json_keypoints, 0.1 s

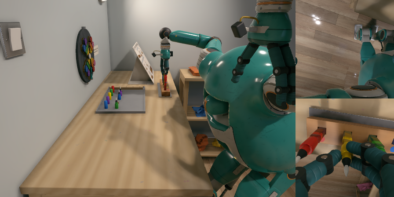R 156 -568 132, -2 3 -100, -6 -100 -2, 6, tips 0 -12 145, 12 10 146, -12 12 146. L 242 285 309, 0 0 -100, 0 -100 0, 126, tips 0 75 145, 12 -74 147, -12 -74 147. Base. Camera 580 645 441, -23 -91 -35, -97 25 0
{"right": {"points": [158.4, -571.2, 252.1, 156.7, -555.1, 132.5, 155.1, -581.1, 131.9], "thumb": [0.0, -12.3, 144.9], "index": [11.5, 10.0, 146.2], "middle": [-11.5, 11.8, 146.1]}, "left": {"points": [242.1, 285.1, 429.1, 242.2, 212.0, 309.2, 242.3, 358.1, 309.1], "thumb": [0.0, 75.1, 145.4], "index": [11.5, -74.0, 146.6], "middle": [-11.5, -74.0, 146.6]}, "base": [0.0, 0.0, 0.000]}

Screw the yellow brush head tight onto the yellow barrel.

{"right": {"points": [158.3, -570.3, 252.2, 162.4, -559.2, 132.3, 152.4, -576.6, 132.1], "thumb": [0.0, 2.2, 137.9], "index": [11.5, -1.2, 141.2], "middle": [-11.5, 0.4, 141.6]}, "left": {"points": [242.1, 284.8, 429.4, 242.2, 211.7, 309.4, 242.3, 357.8, 309.4]}, "base": [-0.1, -0.1, 0.000]}
